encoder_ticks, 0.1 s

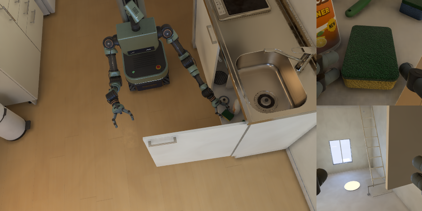R joints 43 4 91 28 -47 -108, 784 -191 479, 95 30 -1, -30 95 -1, 105, tips 0 -62 146, 12 61 146, -12 61 147. L joints 28 26 40 -28 -18 148, 671 609 25, 71 52 -47, 59 -81 0, 75, tips 0 46 145, 12 -45 146, -12 -45 147. Torso joints 63. Camera 1495 103 2041, -45 -2 -89, 16 98 -11
2538,2092,3079,2366,1517,824,105,0,-62,146,12,61,146,-12,61,147,2367,2338,2508,1731,1842,3729,75,0,46,145,12,-45,146,-12,-45,147,63

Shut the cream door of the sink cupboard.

2538,2092,3079,2366,1517,824,105,0,-62,146,12,61,147,-12,61,147,2339,2348,2570,1777,1808,3695,74,0,46,145,12,-45,146,-12,-45,147,63
